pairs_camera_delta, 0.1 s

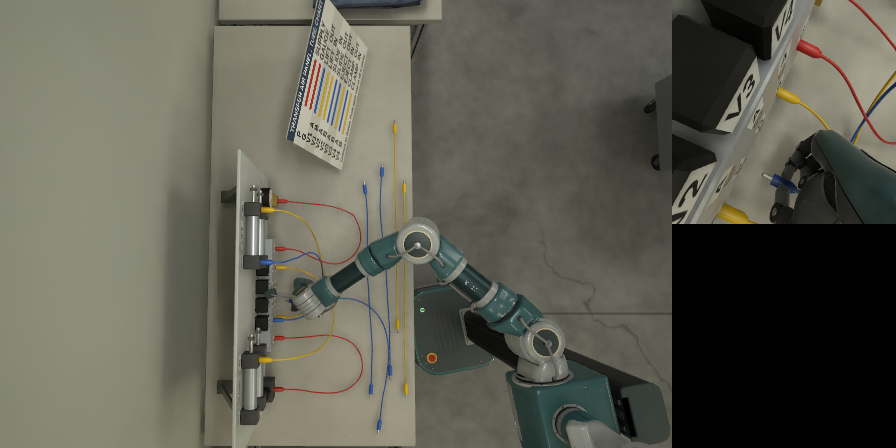R -128 240 1258, -27 63 73, 5 -75 66, 0, tips 18 36 106, 19 56 108, 7 45 63, -10 42 56, -20 38 54. Camera 1320, 0 -7 -100

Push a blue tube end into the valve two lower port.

position x=-7 y=+0 z=-1 rotation rx=-0.1 ry=-3.9 rz=+1.4 grip=+1 thumb thumb_x=+3 thumb_y=+21 thumb_z=-14 index index_x=+5 index_y=-21 index_z=-16 middle middle_x=+0 middle_y=+0 middle_z=+0 ring ring_x=-1 ring_y=-1 ring_z=+0 little little_x=+1 little_y=+0 little_z=+0
